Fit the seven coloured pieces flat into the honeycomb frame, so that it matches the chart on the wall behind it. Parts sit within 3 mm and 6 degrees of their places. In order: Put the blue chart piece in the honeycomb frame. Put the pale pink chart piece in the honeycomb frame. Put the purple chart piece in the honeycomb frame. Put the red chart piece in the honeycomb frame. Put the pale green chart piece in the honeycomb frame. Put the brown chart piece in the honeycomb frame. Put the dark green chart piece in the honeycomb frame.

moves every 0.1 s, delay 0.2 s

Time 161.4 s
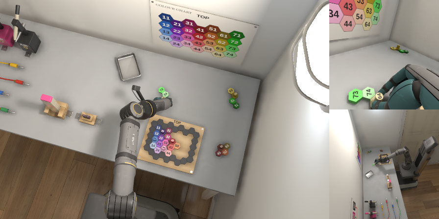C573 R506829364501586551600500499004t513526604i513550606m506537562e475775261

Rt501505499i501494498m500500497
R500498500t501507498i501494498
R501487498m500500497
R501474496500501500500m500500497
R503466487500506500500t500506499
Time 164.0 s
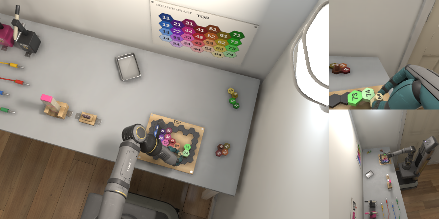C573 R520821307548585520553490416003t512526604i513548605m506537555e467771245

R500508501496501497500t502506498
R501506500
R501505500
R500503501501500501500
R499502502503500502500
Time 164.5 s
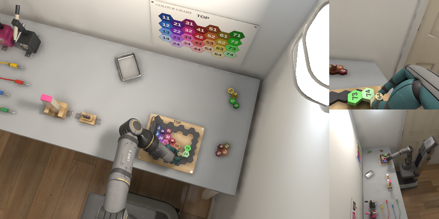C573 R520824308555583511550478416003t513527604i513549605m506537555e469771249

R500502502506500504500
R501502499510500506500
R502503497512500506500
R502503497512500506500
R502503498509500505500
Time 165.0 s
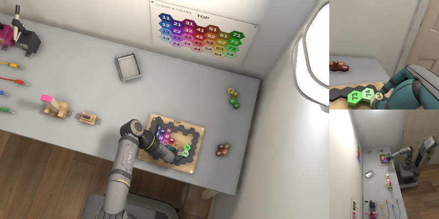C573 R520826308551584518551488415003t513527604i513549605m506537555e467771245

R501503499506500504500
hold
hold
R501500500
hold
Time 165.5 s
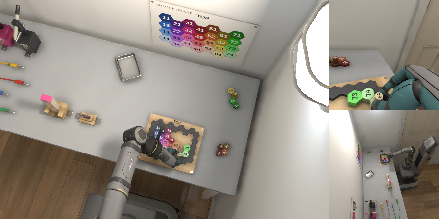C573 R520827308545585528551501414003t513527604i513549605m506537555e466770242

hold
R500501500499500499500
R500503501497500497500t500504499i501496499
Rt500501500i500499500
R500501501t500499500i500501500
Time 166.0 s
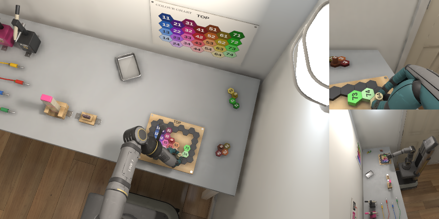C573 R520827308546584527551500414003t513527604i513549605m506537555e466770243

Rt500499500i500501500
Rt500498500i499502500
R501500500t500497500i499502500
Rt500495500i499506500m500500501
Rt500497500m500501503
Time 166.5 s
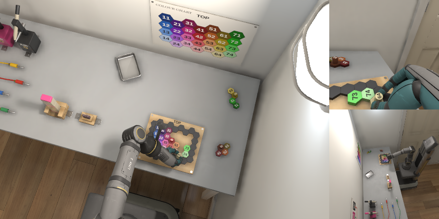C573 R520827308548584526551497414006t513525604i513551606m506537555e466771243

Rt500499500
Rm499501503
R501494500t500498500i501503499
R503482500500499500500m500500502
R508472500500495500500i500502500
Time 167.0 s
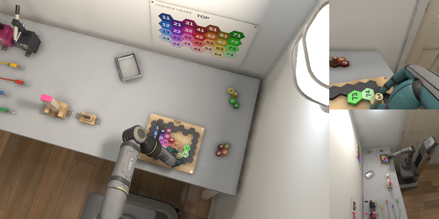C573 R520827308548584526551497414013t513521604i512557606m505538559e466770243

R517470500500488500500m500500501
R529476500500481501500m500500501e487501483
R541486500500474502500
R549495500499469502500
R554500500499466502500m500499501
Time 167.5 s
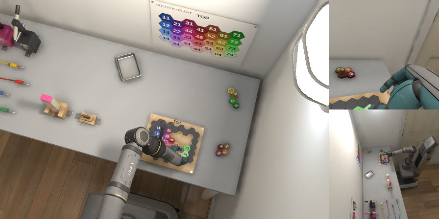C573 R527817308542585533565498424016t513520604i513559606m505538561e462771237

R555501500499465502500
R555500500499465502500
R550502500499469501500m500500501
R539506500500477500500
R526509501500486500500
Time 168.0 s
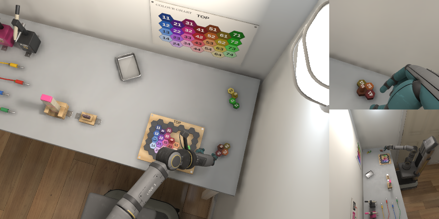C573 R550816309516587547594500467015t513520604i513559606m505537562e465771236

hold
R505503500500498500500
hold
hold
hold
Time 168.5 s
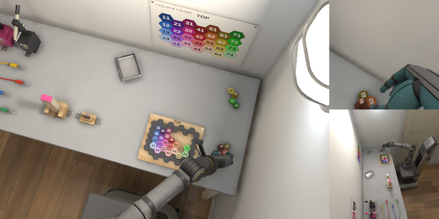C573 R558819309508587549599500484016t513520604i513559606m505537562e468770238

R501507505
R502513510
R503519514
R503519515t500502501i500497500
R502517513t500503500i500496499
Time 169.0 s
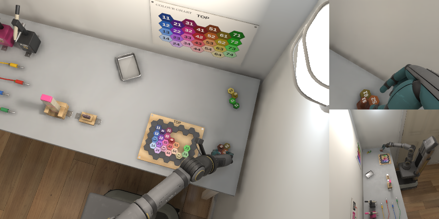C573 R559823311508587549599500484016t513520604i513559606m505537562e470771240

R502514511t500505499i500493498m500500497
R502511508t500504500i500495500m499500500
R501507506t500504500m500500501
R501504504i500498501
Rt500504500i501495500
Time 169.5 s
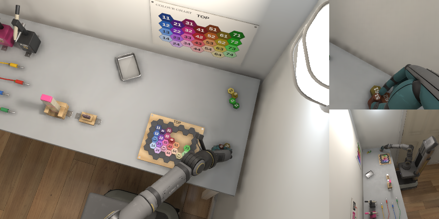C573 R560829316508587549599500484007t513524604i513553605m505537562e473771244

Rt500504500i501495500
Rt500504500i501494500
Rt500503499i500496499m500500499
Rt500505498i501494497m500500497
Rt500506498
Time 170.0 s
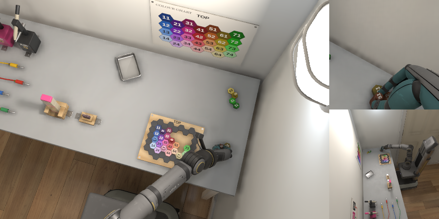C573 R560829316508587549599500484003t513527605i513549606m505537562e473771245

R500498500t500509498i501492498m500500497
R499488500m500500497
R497476501500502500500
R492468503500508500500
R484467506500515500500m500500497
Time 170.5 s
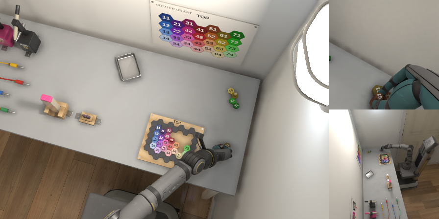C573 R559825316508587549599500483003t513528605i513549606m506537558e473771244

R474475509500521500500
R466486512500525500500
R459495515500529500500
R454498517500531499500
R451500518499533500500
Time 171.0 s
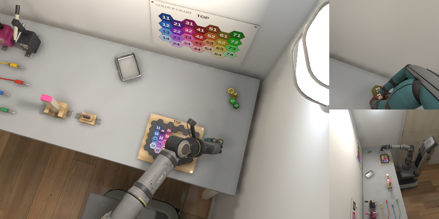C573 R548816320523587544588501452003t513528605i513549606m506537555e470771244

R450500518499533500500
R451502518500532500500
R455504517500529500500
R466510513500522501500
R478515509499515501500
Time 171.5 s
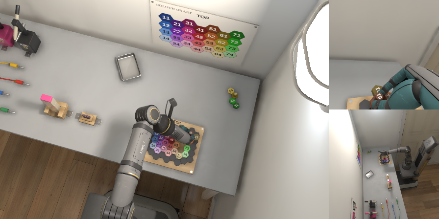C573 R526815327543586527554500416003t513528605i513549606m506537555e473774259

R490512504
hold
Rt502508498
hold
hold
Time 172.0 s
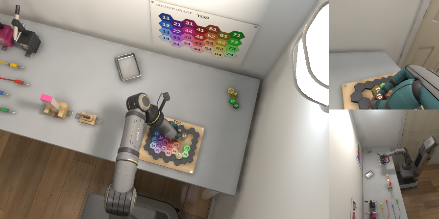C573 R520819329545587521542500409003t513528605i513549606m506537555e474776265

hold
R500504499505500498500
R500507497510499496500
R500509496514499495500
R500509496514498495500
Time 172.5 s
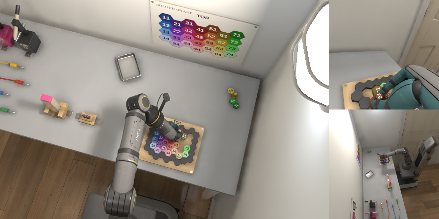C573 R520821329547584526543504410003t514528605i513549606m506537555e473775263

R500507498510499497500
hold
hold
hold
R501501500499499500500
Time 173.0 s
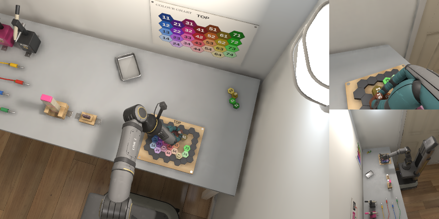C573 R520823328550578537544514412003t514528605i513549606m506537555e472773257

R501503500498498499500
R501504500
R500504501
R500502500498500500500t500507498
R500501499497500501500
R501501500493500502500
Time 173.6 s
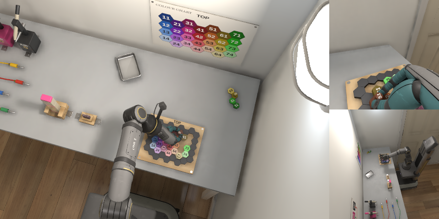C573 R520825328550578537546512412003t514528605i513549606m506537555e472773258

R501502501490500503500
R501503503487500503500
R501503503488500503500
R502503503490500503500
R502502502493500502500
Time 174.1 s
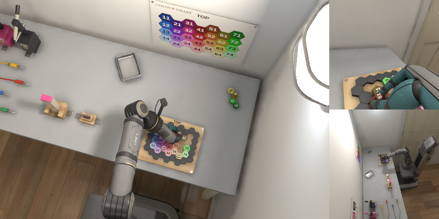C573 R520826329547585524546500411003t513527605i513549606m506537555e473775263

R501501501
hold
hold
R500501501
R500502501501501501500t500506499i501494498
Rt500502499i500498499
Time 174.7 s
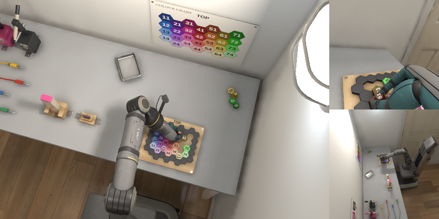C573 R520827329546587519546495411003t513527605i513549606m506537555e474777266

Rt500499500i500501500
Rt500499500i500501500
R501499500t500498500i500502500
Rt500498500i500502500
Rt500495500i499507500m500500501
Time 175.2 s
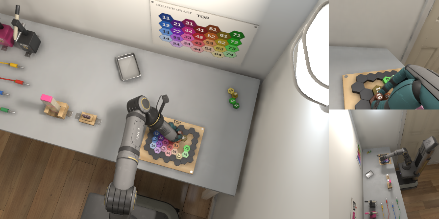C573 R520827329545587519545496411005t513526605i513551606m506537555e474777266

Rm500499503
Rt500498499i500505499m500498504
hold
Rm500499503
R501495501t500498500i500502500
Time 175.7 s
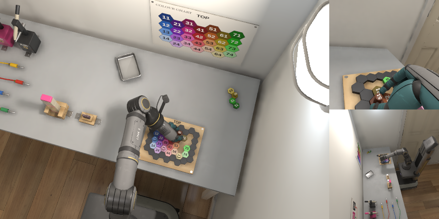C573 R520827329545587519545496411012t513522604i513557605m506536558e474777266

R503483502m500502503
R509473505500497500500
R519471510500493500500
R532477517501486499500
R546487525502479499500
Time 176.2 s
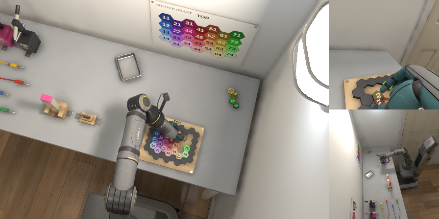C573 R522820330545587520547496412015t513520604i513559605m506537562e475777266

R556494530503474499500
R563499533503470499500
R566500535503469499500
R567501536504468499500
R565501535504469500500
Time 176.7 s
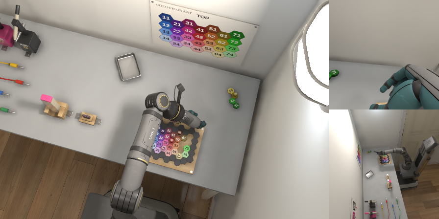C573 R544816343535586537575498434015t513520604i513559605m506537562e481779269

R559502532504472500500
R548505526503477500500
R535509519502485499500
R521511512502492499500
R510508506
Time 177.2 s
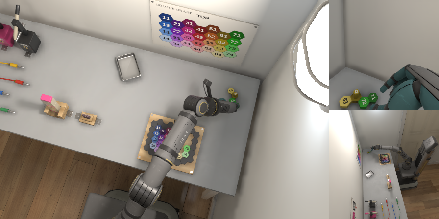C573 R570817358515585551596500471015t513520604i513559605m506537562e496789274

R503503502501499500500
hold
hold
hold
R501506505
R503513509
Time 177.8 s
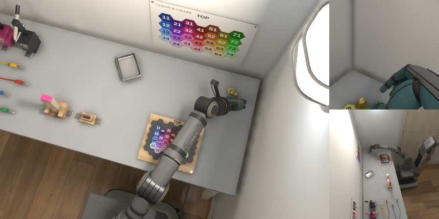C573 R573819360514584553597500475015t513520604i513559605m506537562e497790275

R504518514500499500500
R505518514t500502500i500498500
R504516513t500503500i500497500
R503513511t500505499i500495499m500500498
R502510508t500503500i500496500m499500500
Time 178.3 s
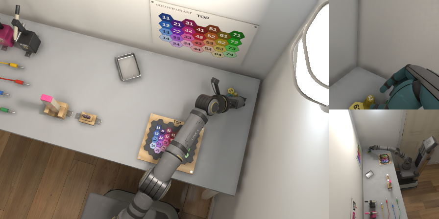C573 R575826366513584553597500476013t513521604i513558605m506537562e500796280

R502507506t500503500i500496500
Rm500500501
Rt499503500i500496500
Ri500496500
Rt499503500i500496500
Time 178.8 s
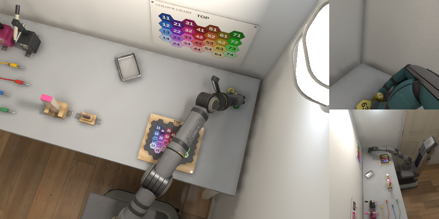C573 R576829368513584553597500476006t513526604i513552605m505537562e500799282

Rt500503500i501495500
Rt501502500i501497499
Rt501505499i501495498m500500498
R500498500t501505498m500500497
R498488497t500507498i500494498
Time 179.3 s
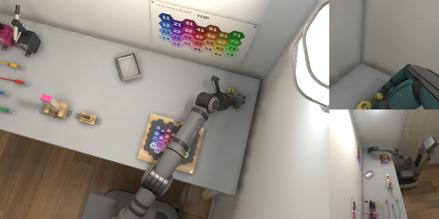C573 R576829368513584553597500476004t513527605i514549605m505537562e500799282

R494476493500498500500m500500497
R487469483500490500500e496469471
R479471474500482501500m500500497
R473477468500473500500
R471484467500468500500
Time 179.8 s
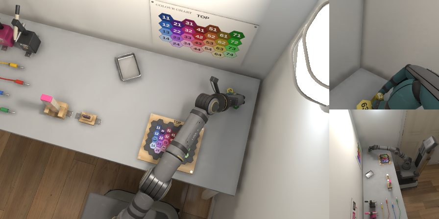C573 R572820363507584554599500486003t513527604i513549605m506537557e499790274

R472491467500465500500
R473495467500465501500
R473498467500465501500
R473498468500464501500
R472499468500464501500e508500464
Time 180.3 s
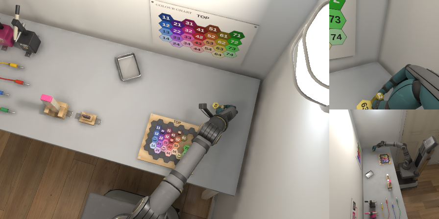C573 R558816348480584550593500537003t513527604i513549605m506537556e495778251

R472498469501464501500
R471498468501464501500
R471497469501464501500
R471498469501464501500
R471498469501464501500
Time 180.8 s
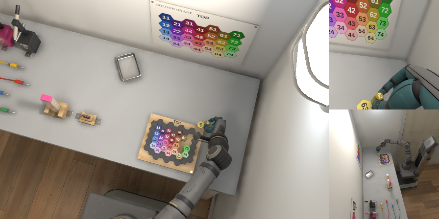C573 R544816333457585532559500581003t512527604i513549605m506537556e499779237

R470499469500464501500
R469499470500464501500
R469499472500464502500
R470498474500466502500
R474499481500471501500e514510499
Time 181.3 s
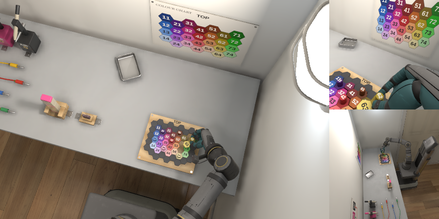C573 R529816318446584504507500600003t512527604i513549605m506537556e504783230

R480499491500477501500
R492500507500479501500
R503502520500480501500
R508509524499484500500
R507514519499489500500
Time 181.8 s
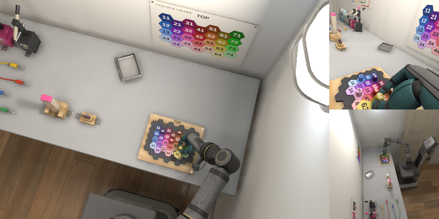C573 R522816315448584483468499595003t512527604i513549605m506537556e512788236

R504512511
hold
hold
hold
R501503499504500503500
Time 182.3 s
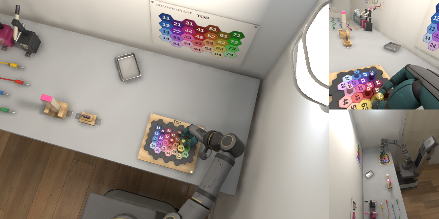C573 R524820320450584478459500591003t512528604i513549605m506537556e517793244

R501508498508500507500
R502511498510500510500t502506499m500500499
R502511498510499509500
R501507499507499506500
hold
hold
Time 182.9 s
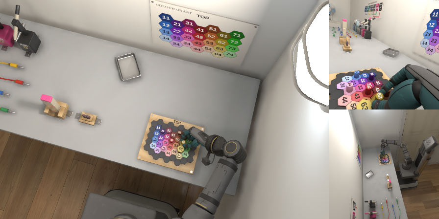C573 R524823320441580487459485590003t514527604i513549605m506537555e521798239

R500500500
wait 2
R501502501501496500500t500507498
R501504501502492500500
R501505501502493500500
hold
